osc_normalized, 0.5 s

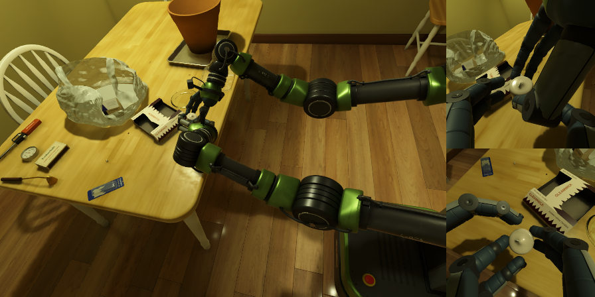R 860 -115 859, 62 29 -73, 45 -89 3, 29, tips 0 -23 145, 12 21 146, -12 24 147. L 855 -104 857, 61 -73 -32, -78 -47 -42, 45, tips 0 31 145, 12 -31 146, -12 -31 146. Camera 521 454 1473, 25 -57 -78, -96 -24 -13

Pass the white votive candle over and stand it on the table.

[0.000, 0.000, 0.000, 0.000, 0.000, 0.000, 0.78, 0.000, 0.000, 0.000, 0.000, 0.000, 0.000, 0.000, 0.000, 0.000, 0.003, -0.002, -0.004, 0.000, 0.000, 0.000, 0.59, 0.000, -0.079, -0.007, 0.000, 0.086, -0.004, 0.000, 0.086, -0.004]
